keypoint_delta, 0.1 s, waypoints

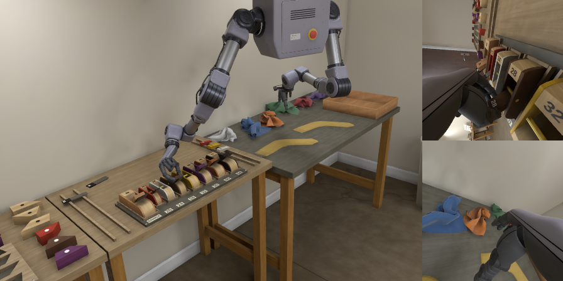R 380 677 2098, 9 99 12, -9 -11 99, 96, tips 15 -12 123, 26 105 124, 5 106 125, -16 106 122, -40 102 103. L -204 768 1443, 49 70 -52, 74 -1 67, 21, tips 14 -27 124, 22 -63 126, 5 -63 125, -12 -43 55, -28 -40 51. Base. Camera 1698, -2 39 92, 100 6 0

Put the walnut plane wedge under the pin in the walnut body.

R500500500t500500500 L496506506488502491509502510t509451471i498529487m500526486r500500500l500500500 B500500500
